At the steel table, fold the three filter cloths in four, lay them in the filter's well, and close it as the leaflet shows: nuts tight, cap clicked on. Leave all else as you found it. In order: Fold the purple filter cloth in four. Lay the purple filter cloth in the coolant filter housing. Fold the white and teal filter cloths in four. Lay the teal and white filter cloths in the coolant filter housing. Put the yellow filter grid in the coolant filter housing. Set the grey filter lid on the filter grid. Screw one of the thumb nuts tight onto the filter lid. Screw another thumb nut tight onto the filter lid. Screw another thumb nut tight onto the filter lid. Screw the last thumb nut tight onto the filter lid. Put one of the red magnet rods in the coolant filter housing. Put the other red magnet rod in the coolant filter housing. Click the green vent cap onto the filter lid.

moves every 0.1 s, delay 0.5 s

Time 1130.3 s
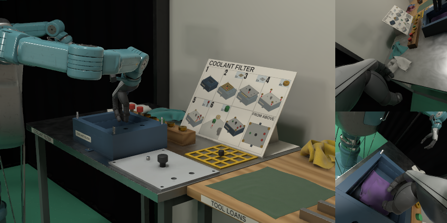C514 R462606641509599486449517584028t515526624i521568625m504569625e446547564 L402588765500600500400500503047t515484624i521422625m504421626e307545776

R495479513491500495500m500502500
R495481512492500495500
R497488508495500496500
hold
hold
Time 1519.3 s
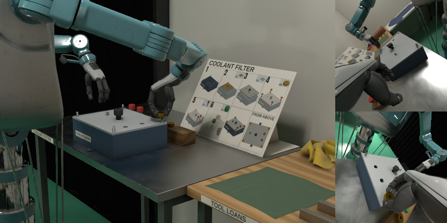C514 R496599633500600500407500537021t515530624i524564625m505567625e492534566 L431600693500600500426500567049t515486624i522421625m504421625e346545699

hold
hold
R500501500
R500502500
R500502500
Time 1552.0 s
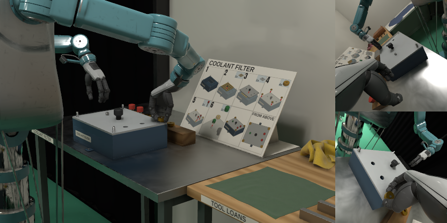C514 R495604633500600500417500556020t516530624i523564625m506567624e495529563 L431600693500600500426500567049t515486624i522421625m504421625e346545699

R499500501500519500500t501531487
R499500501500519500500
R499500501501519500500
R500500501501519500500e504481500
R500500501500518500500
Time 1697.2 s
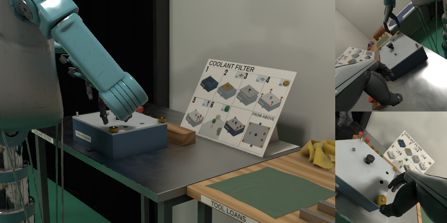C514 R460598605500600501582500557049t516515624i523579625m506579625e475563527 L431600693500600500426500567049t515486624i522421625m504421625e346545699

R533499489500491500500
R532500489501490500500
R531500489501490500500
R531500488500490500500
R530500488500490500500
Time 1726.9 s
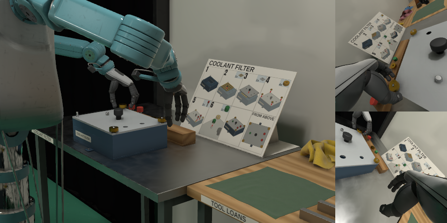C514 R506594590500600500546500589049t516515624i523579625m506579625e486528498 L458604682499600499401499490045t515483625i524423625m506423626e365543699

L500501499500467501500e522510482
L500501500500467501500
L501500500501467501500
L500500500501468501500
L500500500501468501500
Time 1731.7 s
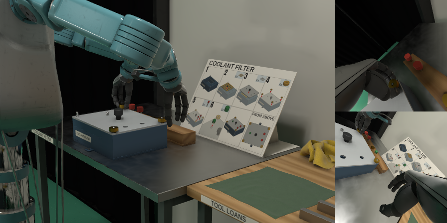C514 R506594590500600500546500589049t516515624i523579625m506579625e486528498 L458604682500600500565500424021t516470624i524434625m506433625e407536675

L501500500500518499500
L501499500500518500500
L501499500500519500500
L501500501500519500500
L500500500499519500500t501482494
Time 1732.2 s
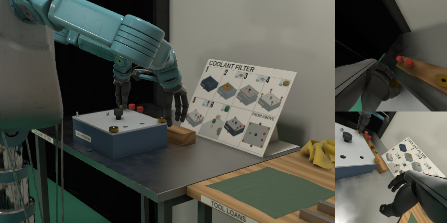C514 R506594590500600500546500589049t516515624i523579625m506579625e486528498 L458604682499600500531500405021t515470624i524434625m506434625e402534682

L500499500499519500500
L501500500500519499500
L501500500500519499500
L501499500500519500500
L501499500500519500500
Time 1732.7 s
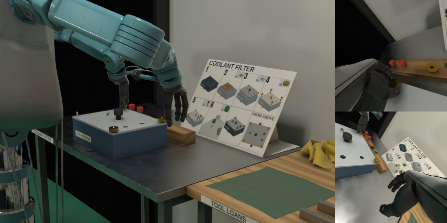C514 R506594590500600500546500589049t516515624i523579625m506579625e486528498 L458604682499600500497500400021t515470624i524434625m506434625e397532688

L501499500500519500500
L501499500499519500500
L501499501499518499500e489491509
L501499500500518499500
L501499500500519500500
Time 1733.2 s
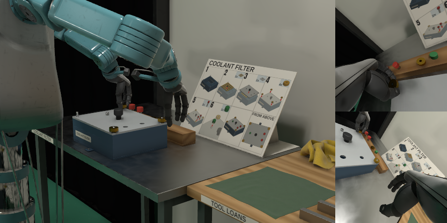C514 R506594590500600500546500589049t516515624i523579625m506579625e486528498 L458604682499600500462500407021t515471624i524435625m506434625e391529694

L501499500500519500500
L501499500500516500500
L501499500499509499500
hold
L501499500500500500500t502480494m500509497
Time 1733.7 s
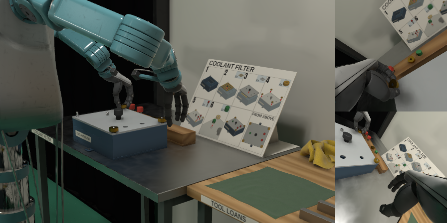C514 R506594590500600500546500589049t516515624i523579625m506579625e486527498 L458604682500600500433500426021t515471624i524435625m506434625e385526698

hold
hold
L501499500500507500500
L501499500499515500500
L501499500499519500500e492490506
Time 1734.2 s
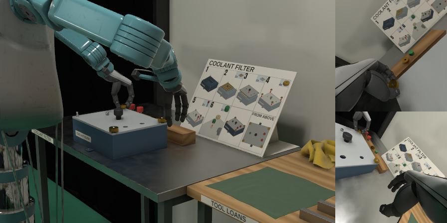C514 R506594590500600500546500589049t516515624i523579625m506579625e486528498 L457604682500600499420500440021t515471624i524435625m506434625e381524701

L501499500500519499500
L501499500500519499500
L501499500500519500500t501481494i499507498m500508497
L501499500499519500500e501486502
L501499500499518500500
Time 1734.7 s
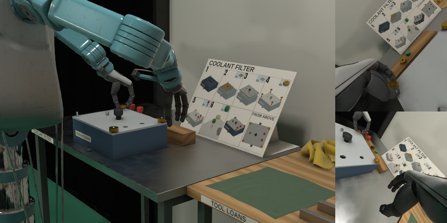C514 R506594590500600500546500589049t516515624i523579625m506579625e486528498 L457604682499600499412499452021t515471624i524435625m506434625e379523702

L501499500500518500500
L501500500500519500500
L501500499499519500500
L501500499499518500500e516479494
L501500499500514500500e518481492
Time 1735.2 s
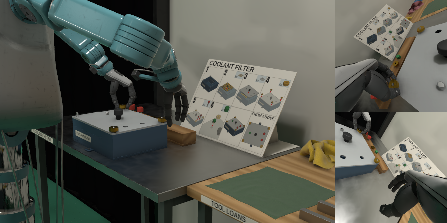C514 R506594590500600500546500589049t516515624i523579625m506579625e486528498 L457604682500600500401500485021t516471624i524435625m506434625e377518704

L502499500500510500500e512487494
L502499500500508500500e502500499
L502499500500508500500
L502499499500509500500
L502499499500513500500
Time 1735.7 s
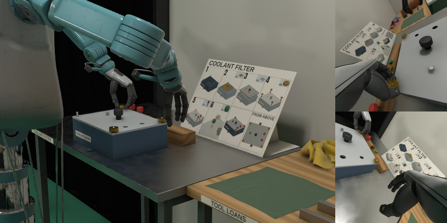C514 R506594590500600500546500589049t516515624i523579625m506579625e486528498 L457604682500600499402500518021t516471624i524435625m506434625e382509703

L501499499499517500500t500481494m500507498
L501499500499519500500
L501499500499519500500
L502499499499519500500t499482495
L502499499499519500500
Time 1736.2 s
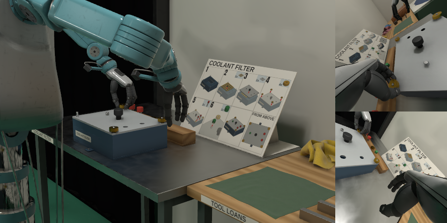C514 R506594590500600500546500589049t516515624i523579625m506579625e486528498 L457604682500600500406500535021t517472625i524435625m506435625e382510703

L501499499500519500500e511508493
L501499499500520500500
L502499499499520500500
L502499499499519500500t498484495i499507498m499506497
L501499499499519500500i499506498
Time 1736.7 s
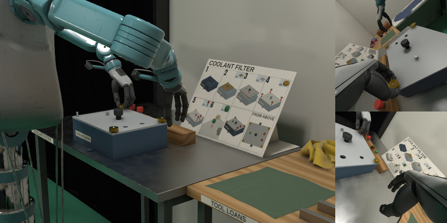C514 R506594590500600500546500589049t516515624i523579625m506579625e486528498 L457604682500600500421500562021t517472625i524435625m506435625e377523702

L501499499500519500500m500505498
L502499499500519500500t498483495i498507498m500506498
L502499499500519501500t498481494i498508498m500507498
L502499499499519501500i498509498m500508497
L501499499499517500500
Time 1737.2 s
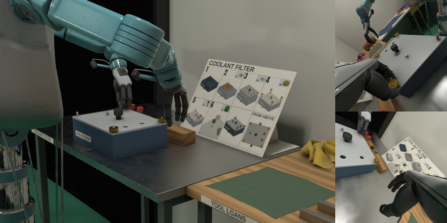C514 R506594590500600500546500589049t516515624i523579625m506579625e486527498 L458604682500600500451500587021t517471625i525435625m506435625e384528698

L501499498500510500500
hold
Lt497483494
hold
Lt498489497i499506498m500505498
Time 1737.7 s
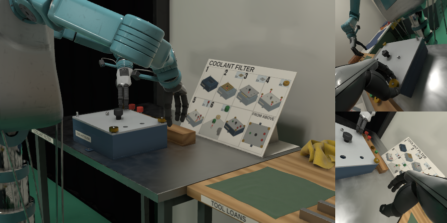C514 R506594590500600500546500589049t516515624i523579625m506579625e486527498 L458604683500600499483500599021t517470624i524434625m506434625e394530691

Lt500497500i500501500m500501500
Lt501500500i500499500m500499500
Lt500501500i500498500m500498500
Lt500501500i500498500m500498500
Lt499502500i500497500m500497500
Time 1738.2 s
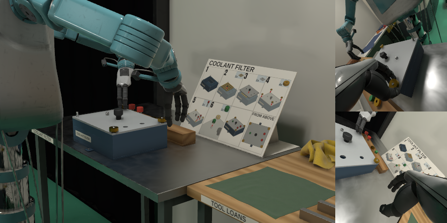C514 R506594590500600500546500589049t516515624i523579625m506579625e486527498 L458604682500600500489500599021t516471624i524434625m506434625e396530689

Lt499507500i500494500m500494500
Lt498512499i499491500m500491500
Lt498510499i499493500
Lt499505500
Li500499500
hold
Lt500499500
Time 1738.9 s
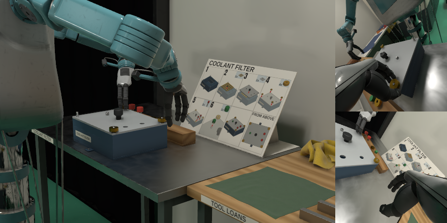C514 R506594590500600500546500589049t516515624i523579625m506579625e486527498 L458604682500600500489500599030t517475625i525429626m506430626e397530689

hold
L501499500500496500500
L501499500500484500500e485494515
L500499500500474500500
L499500500500469500500
L499500500500468500500
L500500500499468500500e474490517
